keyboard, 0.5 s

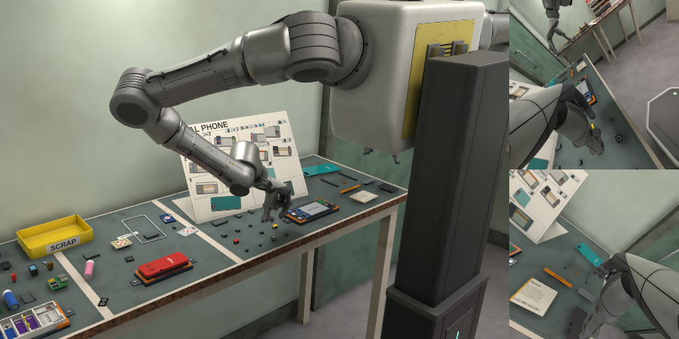R 444 565 1568, 0 100 0, -63 0 77, 104, tips 9 -10 133, 25 112 135, 7 113 135, -11 113 131. L 73 645 1243, 0 100 1, -75 0 -66, 9, tips 17 -33 122, 18 -69 124, 7 -47 80, -11 -43 71. Base. Camera 697, 1 37 93, 100 -2 0

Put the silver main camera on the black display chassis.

L> a13 s20 e1 x1
